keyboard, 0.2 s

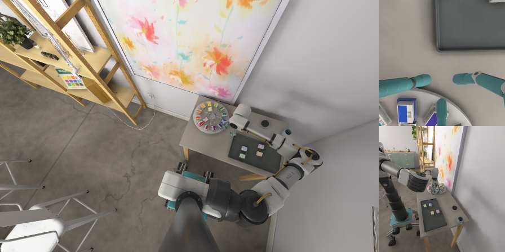R 295 1075 388, 0 100 1, -79 1 -62, 36, tips 0 -24 199, 21 12 199, -21 12 199. Base. Camera 1130, 0 93 36, 100 0 0

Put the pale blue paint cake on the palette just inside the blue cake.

> d27 s37
